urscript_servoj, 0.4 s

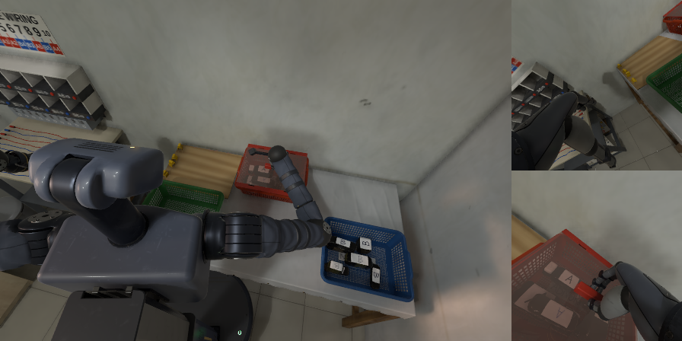R joints 18 49 -18 108 32 -77 38, 537 -359 892, -2 0 -100, 98 -21 -2, 12, tips 16 33 124, 24 59 125, 7 60 125, -10 43 55, -22 42 50. L joints 52 119 -54 132 99 -43 9, 360 411 1073, 0 0 -100, -98 20 0, 96, tips 15 12 123, 21 -106 124, 4 -106 125, -13 -107 122, -28 -104 102. Torso joints 720. Base. Camera -150 -250 1780, 60 -2 -80, -1 -100 2
servoj([0.3217, 0.8559, -0.3104, 1.8876, 0.5584, -1.3507, 0.6632]) # right
rq_move(223) # right
set_thumb([0.016, 0.033, 0.124]) # right
set_index([0.024, 0.059, 0.125]) # right
set_middle([0.007, 0.060, 0.125]) # right
set_ring([-0.010, 0.043, 0.055]) # right
set_little([-0.022, 0.042, 0.050]) # right
servoj([0.9135, 2.0716, -0.9487, 2.3059, 1.7229, -0.7496, 0.1506]) # left
rq_move(0) # left
set_thumb([0.015, 0.012, 0.123]) # left
set_index([0.021, -0.106, 0.124]) # left
set_middle([0.004, -0.106, 0.125]) # left
set_ring([-0.013, -0.107, 0.122]) # left
set_little([-0.028, -0.104, 0.102]) # left
set_torso([0.720])
set_base([0.000, 0.000, 0.0000])

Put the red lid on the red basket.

servoj([0.3219, 0.8402, -0.3241, 1.8660, 0.5229, -1.3260, 0.6653]) # right
rq_move(255) # right
set_thumb([0.020, 0.066, 0.109]) # right
set_index([0.021, 0.043, 0.118]) # right
set_middle([0.005, 0.043, 0.116]) # right
set_ring([-0.011, 0.042, 0.056]) # right
servoj([0.9141, 2.0725, -0.9501, 2.3060, 1.7237, -0.7487, 0.1493]) # left
set_base([0.000, 0.000, 0.0003])
